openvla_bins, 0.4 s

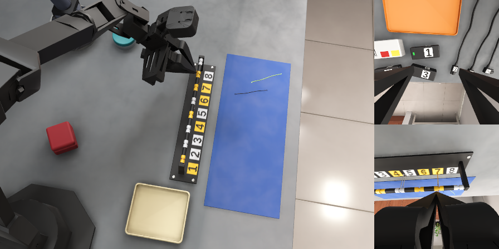R 11 -112 770, 68 39 62, 17 -91 39, 0. L 211 -655 873, -3 35 93, 18 -92 35, 66. Camera 1547, 2 -39 -92

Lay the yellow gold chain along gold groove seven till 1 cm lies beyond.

126 128 129 129 126 129 0 128 128 128 128 128 128 255
